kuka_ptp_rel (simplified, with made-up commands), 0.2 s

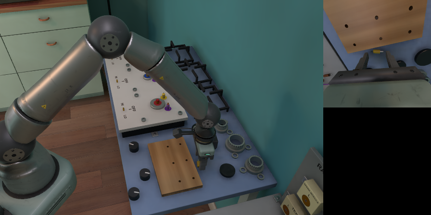R joints 36 46 -19 98 22 40 -12, 389 -416 33, 0 0 -100, 82 57 0, 51. Torso joints 558. Base. Camera -192 -582 854, 63 35 -69, 48 -88 0

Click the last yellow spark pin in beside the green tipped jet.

PTP_REL {A1 0.13, A2 1.11, A3 0.26, A4 -0.02, A5 0.64, A6 -1.05, A7 0.49}
